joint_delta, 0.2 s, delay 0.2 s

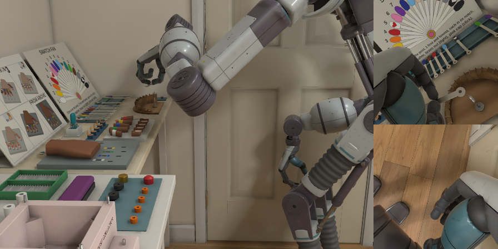R joints -9 13 -16 108 3 -75 8, 166 -155 446, -62 -13 -77, 75 17 -63, 37, tips 21 29 153, 30 87 155, 6 87 154. L joints 57 39 -39 121 15 -106 67, 671 229 893, -1 6 -100, -88 -48 -2, 0, tips 24 -46 134, 28 -69 136, 9 -54 86. Torso joints 463. Base. Camera -383 1488 1204, 55 -79 -28, -82 -57 -2

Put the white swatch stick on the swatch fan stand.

R500500500500500500500499t500500500i500500499m500500500 L496492492482490508502501t500498499i500502499m500500500 B500500500
